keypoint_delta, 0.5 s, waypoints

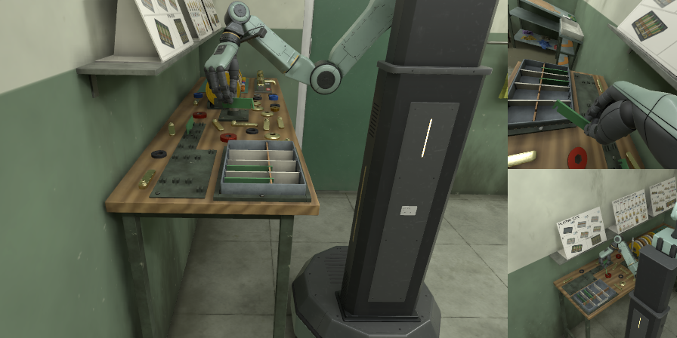R -73 254 1056, 15 99 -5, -57 4 -82, 0, tips 20 46 148, 30 64 150, 9 64 149, -14 51 67. Base. Camera 407, 1 43 90, 100 -2 0

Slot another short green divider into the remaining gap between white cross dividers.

R554564346461505501482500494t502518493i498491497m498490495r500500500
